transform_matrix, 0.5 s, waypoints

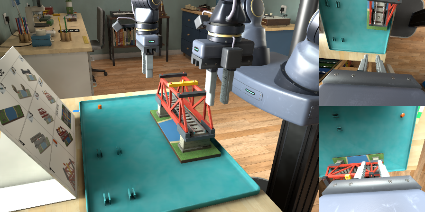R 462 -89 187, -1 0 -100, -1 -100 0, 36. L 398 245 225, 1 0 -100, -100 0 -1, 22. Base. Camera 667 700 444, -27 -87 -42, -96 29 1
right matrix: 1.000 -0.014 -0.008 0.462 -0.014 -1.000 0.001 -0.089 -0.008 -0.001 -1.000 0.187; gripper: 0.036
left matrix: -0.003 -1.000 0.006 0.398 -1.000 0.003 0.003 0.245 -0.003 -0.006 -1.000 0.225; gripper: 0.022
base: 0.000 0.000 0.000

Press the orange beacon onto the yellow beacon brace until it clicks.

right matrix: 1.000 -0.004 -0.003 0.583 -0.004 -1.000 0.005 -0.219 -0.003 -0.005 -1.000 0.095
left matrix: -0.003 -1.000 0.005 0.398 -1.000 0.003 0.004 0.244 -0.004 -0.005 -1.000 0.225
